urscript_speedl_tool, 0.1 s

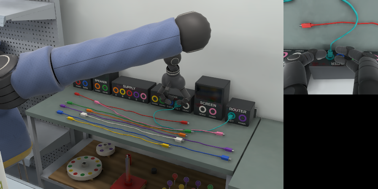R 144 760 1525, 8 96 26, -88 -5 47, 23, tips 0 -23 158, 15 22 160, -15 22 160. Base. Camera 824, -1 42 91, 100 2 0

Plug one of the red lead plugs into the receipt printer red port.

speedl(in_tool([0.130, 0.006, -0.028, 0.11, 0.61, 0.01]), a=5)
rq_move(217)
set_thumb([0.000, 0.000, 0.000])
set_index([0.000, 0.000, 0.000])
set_middle([0.000, 0.000, 0.000])
set_base([0.000, 0.000, 0.00])
